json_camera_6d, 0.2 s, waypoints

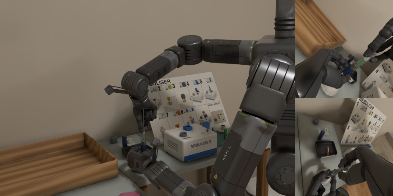R -18 115 1335, 6 97 24, 25 -24 94, 7, tips 15 34 124, 24 55 125, 6 57 125, -10 43 56, -22 42 51. L -16 200 1350, 24 -15 96, 97 1 -24, 13, tips 15 -32 124, 25 -60 126, 7 -60 125, -10 -43 56, -22 -42 51. Base. Camera 600, -5 -97 -25
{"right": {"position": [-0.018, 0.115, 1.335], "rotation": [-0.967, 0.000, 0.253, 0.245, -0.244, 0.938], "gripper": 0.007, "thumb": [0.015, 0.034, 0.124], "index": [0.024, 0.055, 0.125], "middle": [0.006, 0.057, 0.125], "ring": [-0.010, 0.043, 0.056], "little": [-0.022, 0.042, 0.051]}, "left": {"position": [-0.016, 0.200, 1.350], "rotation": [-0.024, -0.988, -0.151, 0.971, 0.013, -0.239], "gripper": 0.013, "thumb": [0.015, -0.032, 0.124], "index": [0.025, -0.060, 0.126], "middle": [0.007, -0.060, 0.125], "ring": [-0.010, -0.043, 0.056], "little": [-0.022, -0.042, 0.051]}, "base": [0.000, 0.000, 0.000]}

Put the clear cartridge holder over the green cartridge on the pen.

{"right": {"position": [-0.018, 0.115, 1.335], "rotation": [-0.944, -0.017, 0.329, 0.323, -0.240, 0.915], "gripper": 0.008, "thumb": [0.015, 0.033, 0.124], "index": [0.024, 0.056, 0.125], "middle": [0.006, 0.058, 0.125], "ring": [-0.010, 0.043, 0.055], "little": [-0.021, 0.041, 0.052]}, "left": {"position": [-0.017, 0.203, 1.350], "rotation": [-0.022, -0.989, -0.146, 0.971, 0.013, -0.238], "gripper": 0.000, "thumb": [0.015, -0.055, 0.116], "index": [0.022, -0.047, 0.121], "middle": [0.005, -0.050, 0.121], "ring": [-0.011, -0.043, 0.056], "little": [-0.021, -0.041, 0.051]}, "base": [0.000, 0.000, 0.000]}
